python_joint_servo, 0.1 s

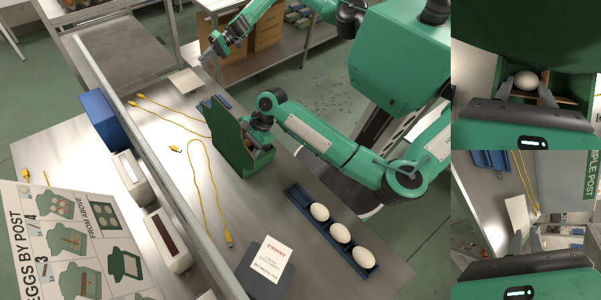R joints 62 94 -72 117 -141 24 -36, 598 -507 86, 90 7 -42, 42 3 91, 17. L joints 81 10 -78 84 -125 93 75, 687 -32 41, 43 4 -90, 9 -100 0, 55. Torso joints 550. Base. Camera 967 360 726, -28 -52 -81, -87 49 -2
right.servo_j([1.083, 1.640, -1.256, 2.050, -2.460, 0.418, -0.625])
right.gripper.move(0.017)
left.servo_j([1.417, 0.182, -1.357, 1.468, -2.177, 1.624, 1.301])
left.gripper.move(0.055)
torso.move(0.550)
base.move(0.000, 0.000, 0.000)

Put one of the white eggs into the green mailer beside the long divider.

left.servo_j([1.417, 0.180, -1.357, 1.465, -2.176, 1.624, 1.300])
left.gripper.move(0.070)
